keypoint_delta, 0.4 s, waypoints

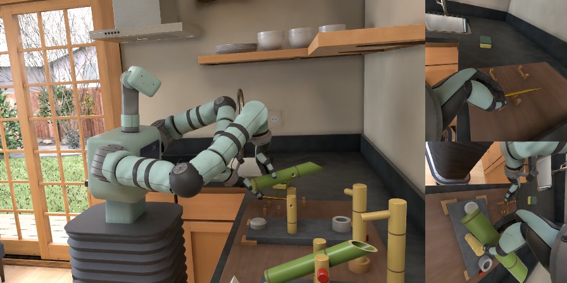R 160 328 1103, 38 84 -38, -10 44 89, 32, tips 12 16 104, 17 61 105, 3 62 105. L 143 453 1300, 71 62 -33, -21 -26 -94, 16, tips 13 -25 104, 18 -53 105, 3 -54 105. Base. Camera 538, -1 18 98, 100 6 0

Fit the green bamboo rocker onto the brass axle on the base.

R500500503497506511504493485t501513498i499491499m500496499 L508484504497504505493496477t501489497i500506498m500504499 B500500500
